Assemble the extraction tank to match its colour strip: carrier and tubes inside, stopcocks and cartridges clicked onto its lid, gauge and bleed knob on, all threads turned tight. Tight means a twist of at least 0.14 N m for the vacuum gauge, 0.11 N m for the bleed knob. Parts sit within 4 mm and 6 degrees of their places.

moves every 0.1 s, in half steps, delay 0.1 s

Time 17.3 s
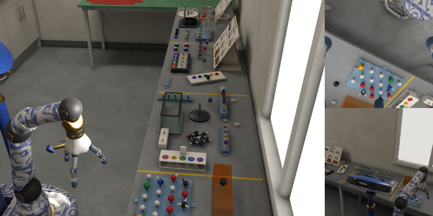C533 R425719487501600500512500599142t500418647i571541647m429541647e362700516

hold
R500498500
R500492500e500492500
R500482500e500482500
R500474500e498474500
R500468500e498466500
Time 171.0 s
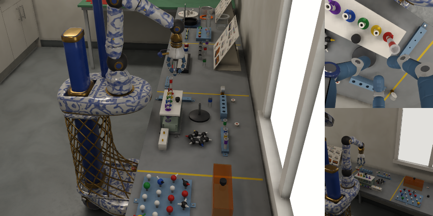C533 R516721672498600503514497599029t500477646i520511646m480511647e443624676

R579528413498518498500
R577538411498520498500
R577544411498520498500e604536500
R579546411498520498500
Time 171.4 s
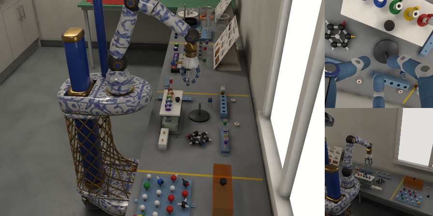C533 R533728653498600503528498596029t500477646i520511646m480511647e464628677

R577546413496520498500
R577546411496520496500
R577546413498518496500
R577548413498518496500
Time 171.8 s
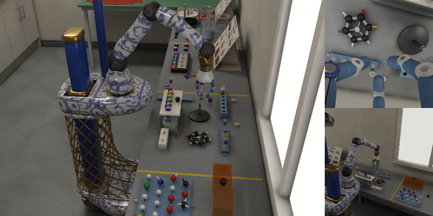C533 R552738631498600502543499590029t500477646i520511646m480511647e490644670

R577552413498520496500
R574558418498520496500
R570566420498518498500
R563580431498516498500
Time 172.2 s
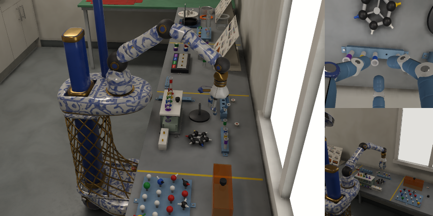C533 R566749615499600501554500584029t500477646i520511646m480511647e502658661

R552592444498512496500
R531588465
R513580485
R506564496
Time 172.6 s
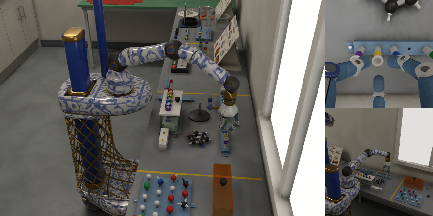C533 R575767605499600500559500580029t500477646i520511646m480511647e512680650

R502548498
R500524500e506512505
hold
hold
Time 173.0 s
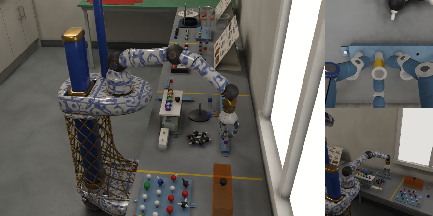C533 R576775604500600500559500580029t500477646i520511646m480511647e513686649

R500500500
Rt500502500i498499500m502499500
Rt500504500i496498500m504498500
Rm504498500
Rt500504500i496498500m504498500
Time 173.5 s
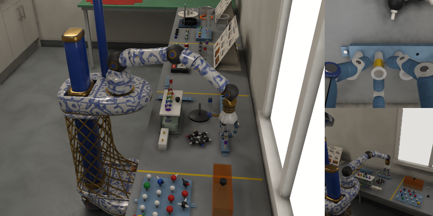C533 R576775604500600500559500580026t500479646i518510646m482510647e513686649

Rt500504500i496498500m504497500
Rt500504500i496498500m504497500
Rt500504500i496498500m505497500
Rt500504501i496497500m505498500
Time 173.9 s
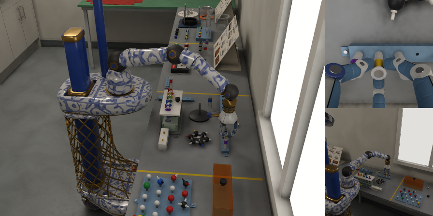C533 R576775604500600500559500580014t500484646i513508647m487507647e513686649

Rt500499500i499499499m502499499
Rt500503498i494496496m506496496
Rt500508495i489494493m511494493
Rt500511494i487493492m513493492
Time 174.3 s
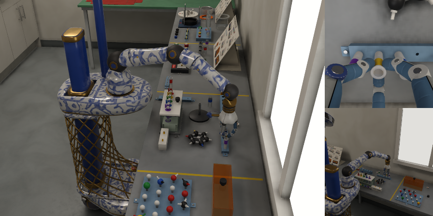C533 R576775604500600500559500580012t500485647i512507646m489506647e513686649

R498496500t500510495
R498474500
R496446504
R481416518500498500500
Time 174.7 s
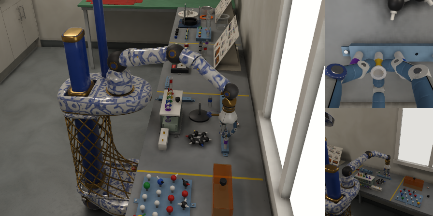C533 R576773604500600500559500580010t500486646i511507646m490506646e513684649

R461398535500494500500
R442400555500488500500
R427414568500482502500
R418426577500480502500
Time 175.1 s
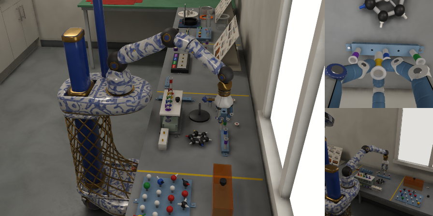C533 R568754612501600500556500583010t500486646i511507646m490506646e506664657

R412434581500478502500e421406561
R410440582502478504500
R411442586502478504500
R411444584500478502500
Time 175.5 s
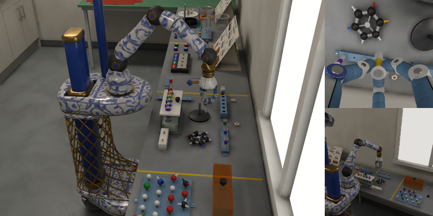C533 R550739629501600500542500591010t500486646i511507646m490506646e488642670

R411444584500478502500
R411444584500478504500
R409446584500478504500
R409456586502480504500
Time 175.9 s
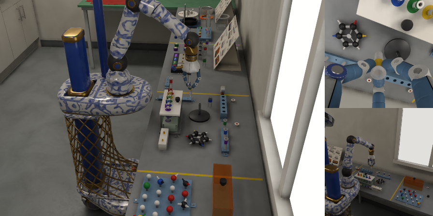C533 R530726648502600499526500597010t500486646i511507646m490506646e462628676

R409472586502482504500m512493493
R422506573500486502500i489492493
R440538555500492502500
R468552531
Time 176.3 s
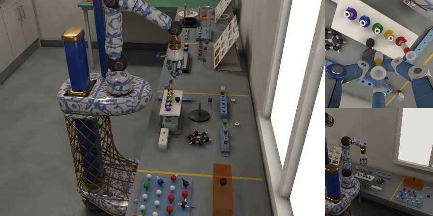C533 R511722666501600500513500599010t500486646i511507646m490506646e438624674

R489548511
R496528502
R498508500
hold
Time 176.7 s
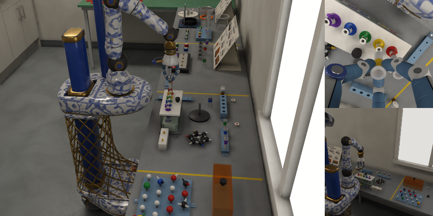C533 R507731670500600500512500599010t500486646i511506646m490505646e439624675

hold
hold
hold
R504504500498500502500
R506510502
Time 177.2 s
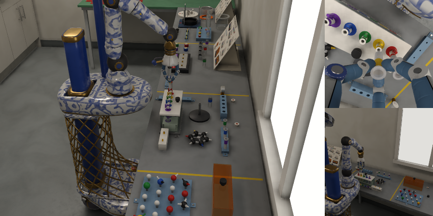C533 R507731670500600500512500599010t500486646i511506646m490505646e439624675

R504512502498498502500
R500510500
R498508500
R500508500
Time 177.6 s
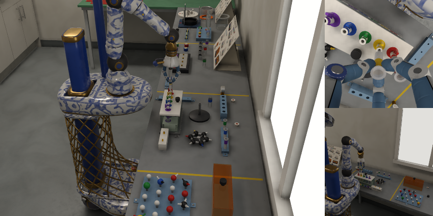C533 R508734671499600499511501599010t500486646i511506646m490505646e442624676

R500508500
R500506500
R500506500t500510495i489493494m511492493
R500508500
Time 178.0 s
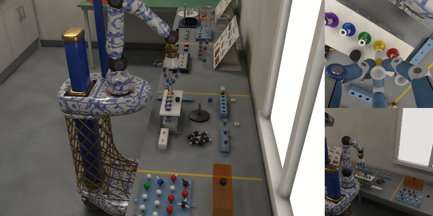C533 R508735671499600499511501599010t500486646i511506645m490505646e443625676

hold
hold
R498508500t500512494i487491492m514492492
R498514502t500515492i482489489m518489488
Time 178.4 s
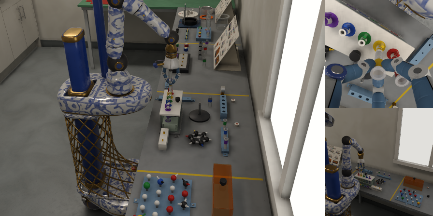C533 R508736671499600499511501599010t500486645i511506645m489505646e444625676

R498516502t500516492
R498518500i482488489m518489488
R500520500
R500524500t500514492i480489487m520490487
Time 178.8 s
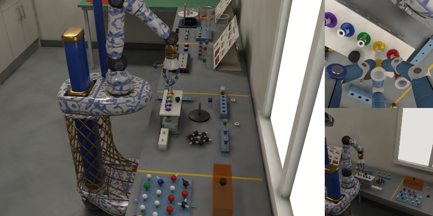C533 R508737671499600499511501599009t500487645i511506645m490504645e444625676

R498524500
R498522500
R498520500
hold
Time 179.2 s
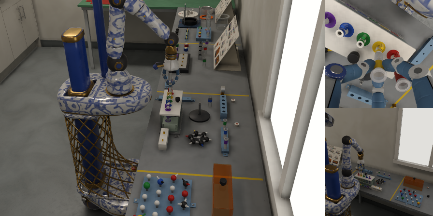C533 R508738671499600499511501599008t500486645i512507645m491503643e446625677

hold
hold
R500516498t500518491i476485483m523490485
Rt500529481i464478467m534483470
R500518498t500534475i460475457m539481460
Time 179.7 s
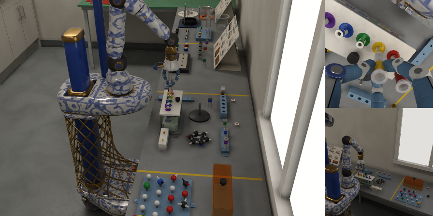C533 R508739671499600499511501599008t500487644i511508645m491502643e446625677

R500520498i459475456
R500522500m539481460
R500518500t500532475m539481459
hold
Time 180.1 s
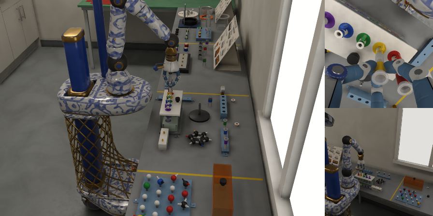C533 R508740671499600499511501599007t500489644i510510645m491501643e447625677

hold
R498508500t500528480i464475465m536483467
R498502500t500523485i469478473m531486475
R500496500t500518489i475481480m526489482
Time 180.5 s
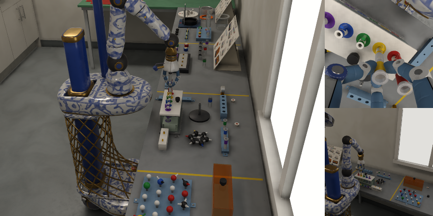C533 R508740671499600499511501599007t500489644i509510645m490501643e446625677

R500494500t500514493i480484486m522492487
R500494500t500513494i482485487m519494489
Rt500512494i483487489m518495490
Rt500511494i484488490m516496491
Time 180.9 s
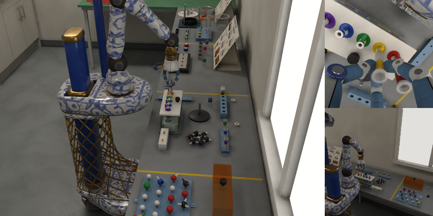C533 R508739671499600499511501599009t500487645i510509646m490501644e446625677

Rt500510495i485489491m515496492
Rt500508496i489492493m511497494
Rt500503499i496497498m504499498
Rt500499500i501500500m499500500
Ri501500500m499500500
Rt500498499i501501499m499501499
Rt500498499i502501499m499501499
Rt500494500i505502499m494505500
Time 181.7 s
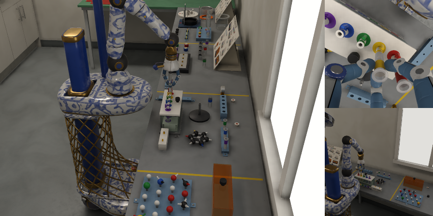C533 R508739671499600499511501599013t500485646i513511647m488502645e446625677

Rt500494501i506501500m493507501
Rt500495501m494507502
Ri503500501
R500496500
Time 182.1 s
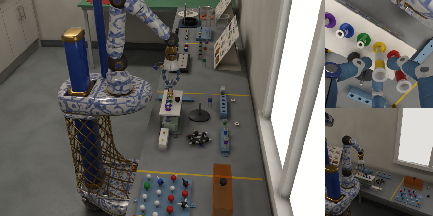C533 R508739671499600499511501599026t500479646i518512646m482509645e446625677

R500474500m499501501
R502450498
R513428493500502500500m500501500
R533422483500506500500
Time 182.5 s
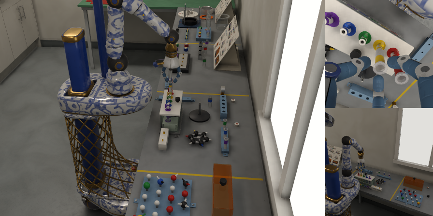C533 R508733671499600499511501599029t500478646i519512647m480511647e442624676

R564450469500510502500
R593488454500514502500
R608522447500520500500
R608544447500524498500
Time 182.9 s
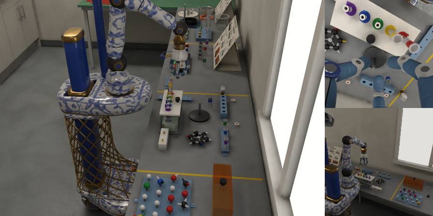C533 R521722664498600499518501598029t500478646i519512647m480511646e450625677

R606558445500524496500e627542512
R606568447500524496500
R604570447500524496500
R602572448500524496500
